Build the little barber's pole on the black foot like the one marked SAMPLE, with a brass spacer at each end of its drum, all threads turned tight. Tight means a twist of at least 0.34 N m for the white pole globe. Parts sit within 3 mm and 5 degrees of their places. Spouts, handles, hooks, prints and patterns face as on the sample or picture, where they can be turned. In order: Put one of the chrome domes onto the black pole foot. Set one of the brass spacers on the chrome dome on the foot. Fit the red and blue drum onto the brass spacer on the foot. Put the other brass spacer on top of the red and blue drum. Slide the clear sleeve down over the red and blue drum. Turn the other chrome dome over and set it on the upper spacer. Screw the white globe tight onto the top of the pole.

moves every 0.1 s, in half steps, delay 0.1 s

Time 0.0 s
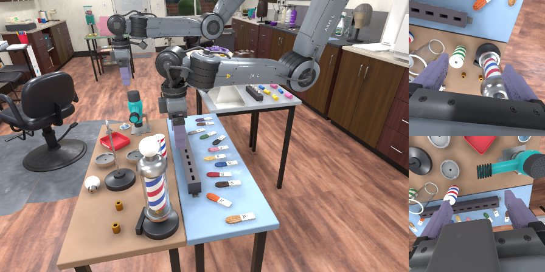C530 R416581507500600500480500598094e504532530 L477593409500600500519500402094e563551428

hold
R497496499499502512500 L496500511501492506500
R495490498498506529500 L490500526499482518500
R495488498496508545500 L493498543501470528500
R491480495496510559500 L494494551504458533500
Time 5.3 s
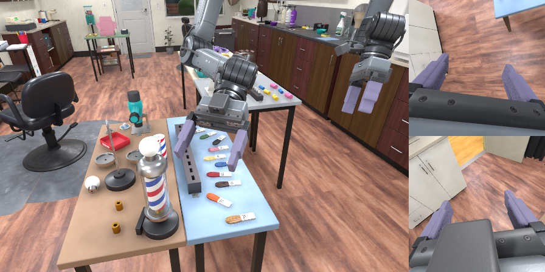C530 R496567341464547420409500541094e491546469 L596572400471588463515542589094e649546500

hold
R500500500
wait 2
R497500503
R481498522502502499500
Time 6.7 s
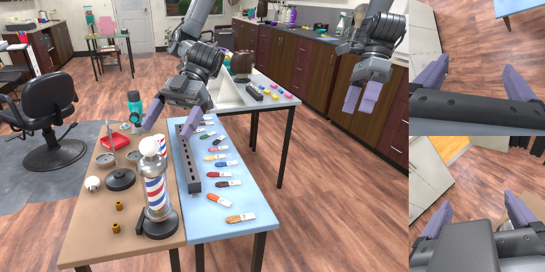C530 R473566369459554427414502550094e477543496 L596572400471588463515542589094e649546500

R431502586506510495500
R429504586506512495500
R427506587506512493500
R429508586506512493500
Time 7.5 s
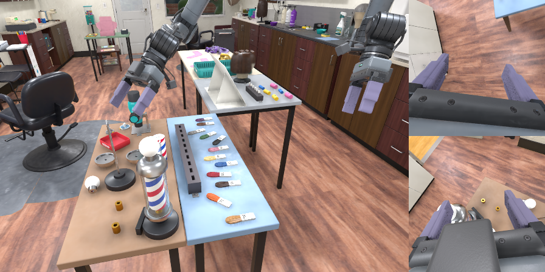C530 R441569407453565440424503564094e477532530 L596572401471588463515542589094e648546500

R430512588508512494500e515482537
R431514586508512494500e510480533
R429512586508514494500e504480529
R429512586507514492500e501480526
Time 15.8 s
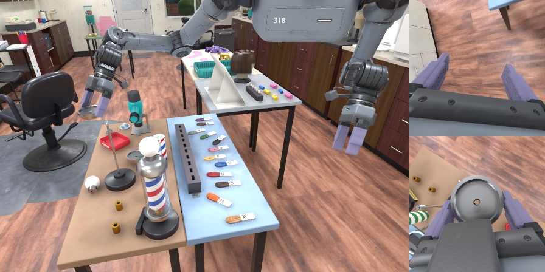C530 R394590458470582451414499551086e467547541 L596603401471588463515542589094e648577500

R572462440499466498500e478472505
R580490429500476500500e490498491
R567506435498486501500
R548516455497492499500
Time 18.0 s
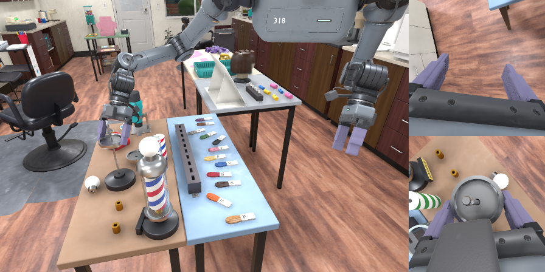C530 R413619441482582446405500531086e472555537 L596603401471588463515542589094e649577500

R501586502
R501582502
R500568500
R500554500
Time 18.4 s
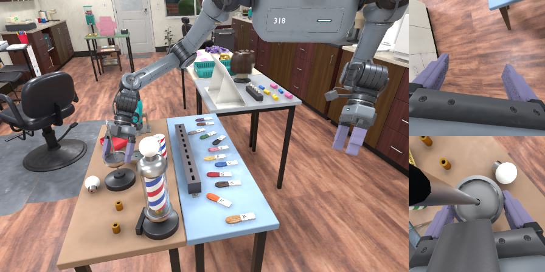C530 R413638441482582446405500531086e475560532 L596603401471588463515542589094e649577500

R500536500
R501524502
R498510501
hold
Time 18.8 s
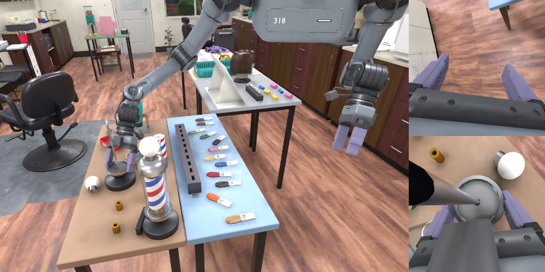C530 R413647441482582446405500532086e475563529 L596603401471588463515542589094e649577500

hold
R500500500
R500500500500500500510
hold
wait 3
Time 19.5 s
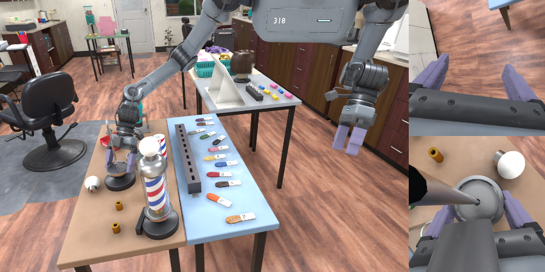C530 R413647441482582446405500532094e475563529 L596603401471588463515542589094e649577500

hold
R500496500
R500474500
R500446500
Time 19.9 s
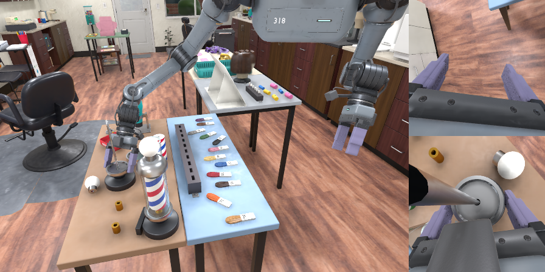C530 R413645441482582446405500532094e475562530 L596603401471588463515542589094e649577500

R500418500
R500402500500498500500
R500396500500496500500
R499394498500494500500
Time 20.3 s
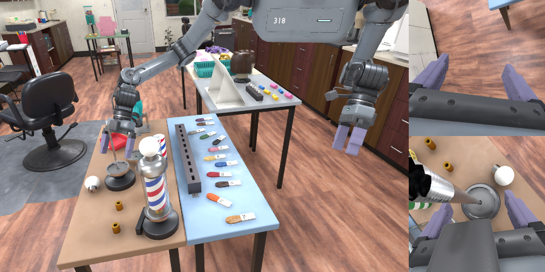C530 R413628442482582445405500531094e474558535 L596603401471588463515542589094e648577500

R500394496500494500500
R502400486498494501500
R509424457497494499500
R517448425499492498500
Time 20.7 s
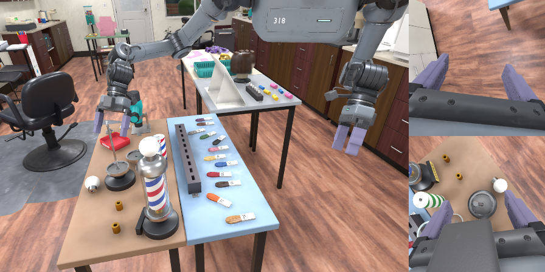C530 R414605439484581444404499527094e469551538 L596603401471588463515542589094e648577500

R520472403500490500500
R520492399500490500500
R522502398500490500500
R522508398498492501500
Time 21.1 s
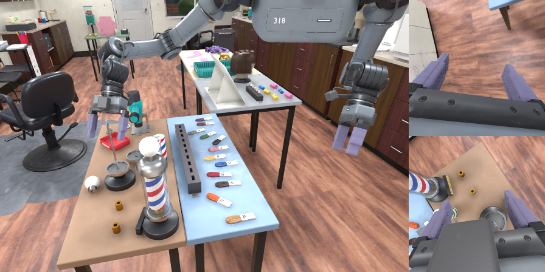C530 R418601418488582443402500520094e459550527 L596603401471588463515542589094e649577500

R519528406498494501500
R518552418500494500500
R516574434
R513590446
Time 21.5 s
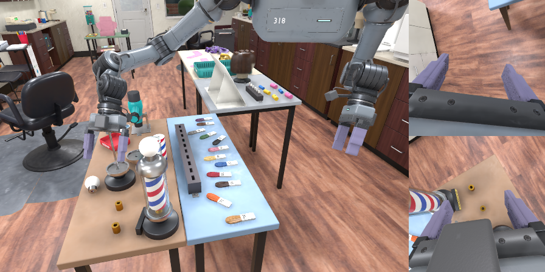C530 R423608399491581443401499515094e454551511 L596603401471588463515542589094e649577500

R513598455
R511596456
R510596454
R511594456
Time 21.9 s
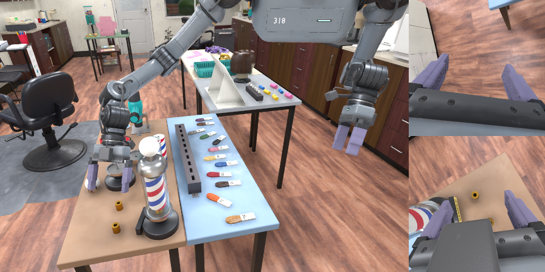C530 R425631387491581443401499515094e459561496 L596603401471588463515542589094e649577500

R509576467
R506554480
R503530492
R501510497
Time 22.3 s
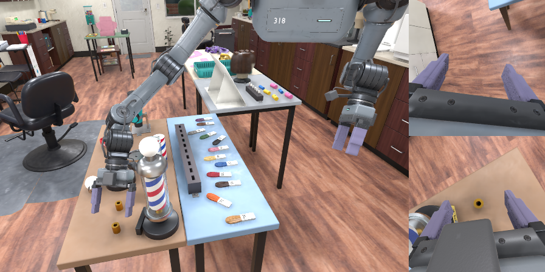C530 R427643381491581442401499515094e463564488 L596603401471588463515542589094e649577500

hold
hold
R501506502500500500460
R501512502499500498460
R502512499499500498460
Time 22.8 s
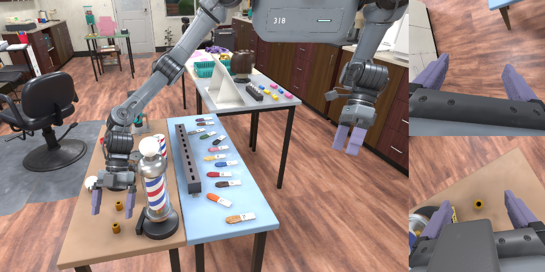C530 R427645382491581442401499515094e464565487 L596603401471588463515542589094e649577500

R500510500
R500508500
R500508500500500500460
R500510500
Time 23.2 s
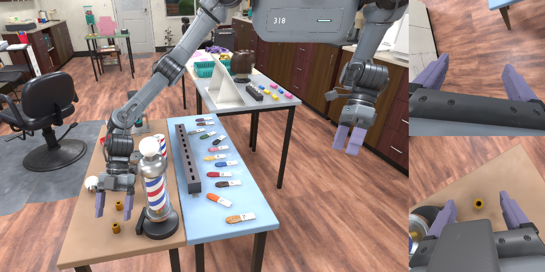C530 R427647382491581442401500515071e464565486 L596603401471588463515542589094e649577500

R500510500
R502508499
R502510499
R500518500
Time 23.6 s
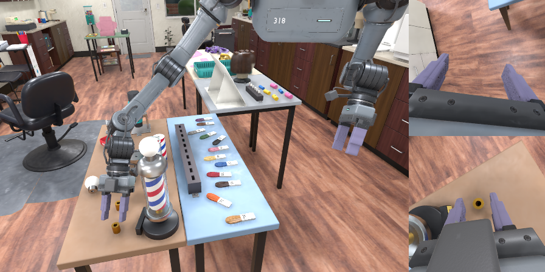C530 R427649381491581442401500515046e464565485 L596603401471588463515542589094e649577500

R500526500
R500532500
R500530500
R500518500
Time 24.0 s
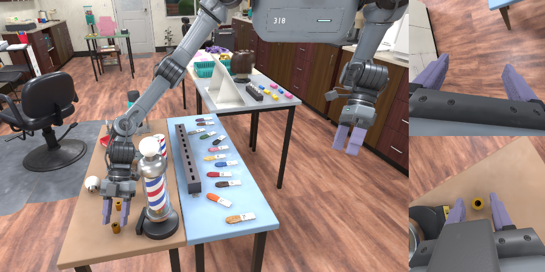C530 R427654381492581442401500515046e466566482 L596603401471588463515542589094e649577500

hold
R500500500
hold
hold
Re487490501
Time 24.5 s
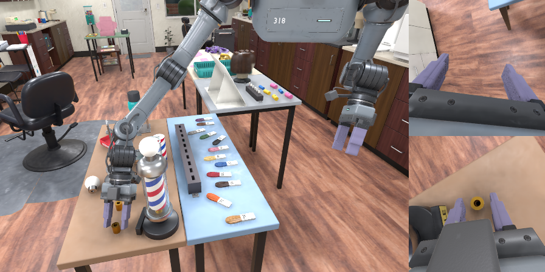C530 R427656381491581442401500515046e467566481 L596603401471588463515542589094e649577500

Re475480502
Re471476500
Re473474499
Re475476498
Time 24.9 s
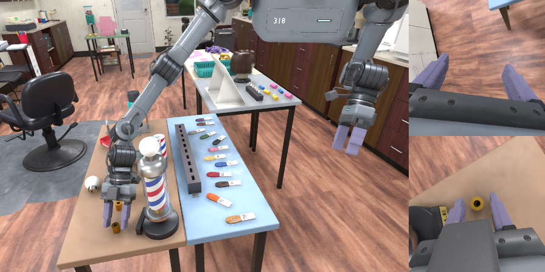C530 R427656381491581442401500515046e462563481 L596603401471588463515542589094e649577500

Re476476495
Re477476493
Re479474492
Re481476491
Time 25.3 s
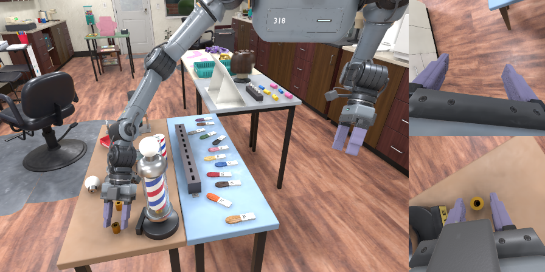C530 R427656381491581442401500515046e457558480 L596603401471588463515542589094e649577500

Re483476490
Re484476488
Re486480489
hold
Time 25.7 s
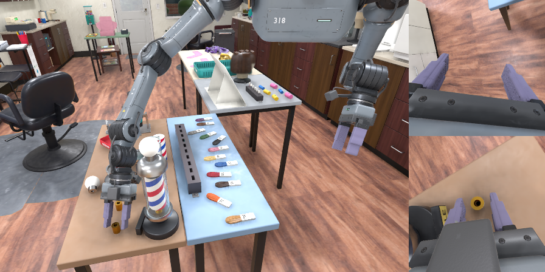C530 R427656381491581442401500515046e453552477 L596603401471588463515542589094e648577500

hold
hold
R500500500500500500472
hold
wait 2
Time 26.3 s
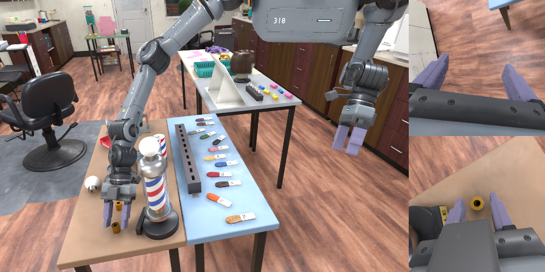C530 R427656381491581442401500515046e452551477 L596603401471588463515542589094e649577500

hold
hold
hold
hold
R500490500
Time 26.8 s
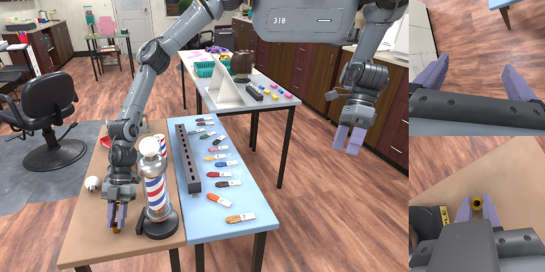C530 R427656381491581442401500515022e452551477 L596603401471588463515542589094e649577500

R500466500
R497436503500498500500
R495412513500492500500
R494402525500484500500
